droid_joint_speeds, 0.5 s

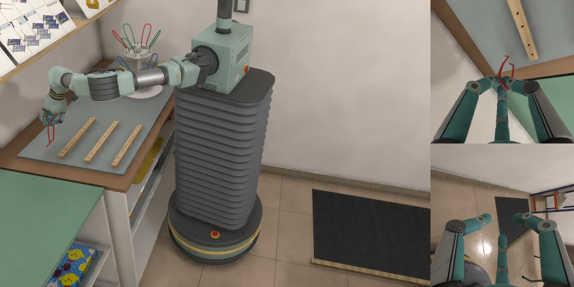R joints 19 26 -131 63 -134 72 72, -90 -394 469, -63 -53 -57, -78 42 47, 45, tips 0 -31 147, 27 15 146, -27 16 147. L joints 104 65 -118 91 -119 65 -154, 573 482 928, 41 9 -91, -88 -21 -42, 0, tips 0 7 146, 6 -4 146, -6 -4 146. Torso joints 358. Base. Camera -494 1366 1781, 29 -75 -60, -92 -39 5

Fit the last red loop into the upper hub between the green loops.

[0.00, 0.00, 0.00, -0.01, 0.00, 0.00, 0.00, 0.68, 0.000, 0.000, 0.000, 0.000, 0.000, 0.000, 0.000, 0.000, 0.000, 0.25, -0.27, 0.13, 0.39, -0.01, 0.60, 1.22, 1.00, 0.000, 0.000, 0.000, 0.000, 0.000, 0.000, 0.000, 0.000, 0.000, 0.001, 0.000, 0.000, 0.000]
